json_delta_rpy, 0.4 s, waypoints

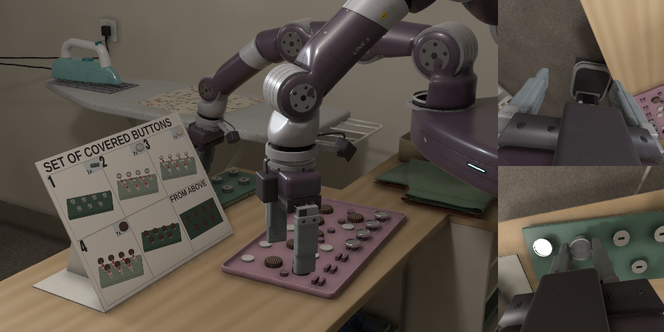R 428 -676 854, 14 -18 -97, -79 -62 1, 33. L 535 191 1040, 0 0 -100, 0 -100 0, 94. Base. Camera 910 1104 1503, -31 -89 -33, -95 33 0

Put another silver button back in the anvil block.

{"right": {"position": {"x": 0.4, "y": 0.1, "z": -2.6}, "rotation": {"roll": 0.0, "pitch": -0.1, "yaw": 0.0}, "grip": 0.27}, "left": {"position": {"x": 0.0, "y": -0.4, "z": 0.0}}}
